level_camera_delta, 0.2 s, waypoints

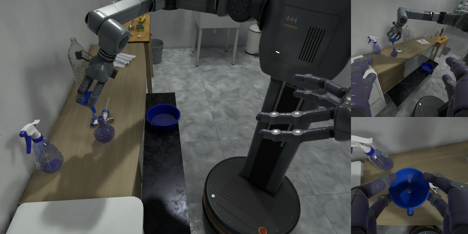R -329 533 729, -51 86 -7, 3 10 99, 53, tips 22 -35 176, 22 37 176, -22 36 175, -22 -38 175. L 249 337 431, -68 32 66, 68 -8 73, 151, tips 22 88 176, 22 -88 176, -22 -88 176, -22 88 176. Camera 1616, 0 66 75, 100 0 0

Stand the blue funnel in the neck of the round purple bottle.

R518501496506495514485t500509498i500486497m500489498r500511498 L500500500
